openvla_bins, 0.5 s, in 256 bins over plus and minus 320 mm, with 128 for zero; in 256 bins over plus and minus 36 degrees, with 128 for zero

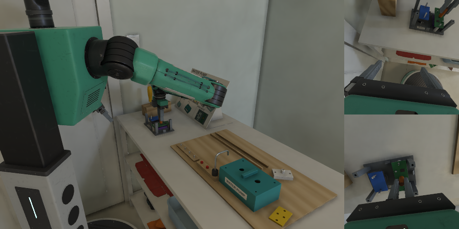R -64 20 1299, 2 92 39, 46 34 -82, 15. L -364 8 1302, 49 67 56, 46 34 -82, 110. Base. Camera 610, -3 -92 -40

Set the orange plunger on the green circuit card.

128 128 128 128 128 128 68 128 128 128 128 128 128 255 128 128 128
